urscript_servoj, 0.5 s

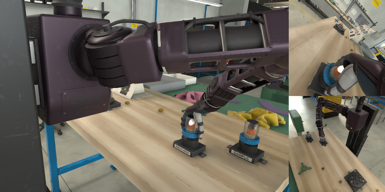R joints 111 55 -137 120 108 -24 -33, 402 -131 70, 0 -1 -100, 24 97 -1, 67, tips 13 -1 105, 18 79 105, 3 79 105, -11 80 102, -24 80 90. Torso joints 688. Base. Camera -154 -488 380, 65 70 -29, 74 -67 4
servoj([1.9377, 0.9590, -2.3960, 2.0870, 1.8865, -0.4261, -0.5750])
rq_move(43)
set_thumb([0.013, -0.001, 0.105])
set_index([0.018, 0.079, 0.105])
set_middle([0.003, 0.079, 0.105])
set_ring([-0.011, 0.080, 0.102])
set_little([-0.024, 0.080, 0.090])
set_torso([0.688])
set_base([0.000, 0.000, 0.0000])

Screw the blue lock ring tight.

servoj([1.6288, 0.8037, -1.9682, 1.7233, 2.2469, -1.1900, -1.6591])
set_base([0.000, 0.000, 0.0001])
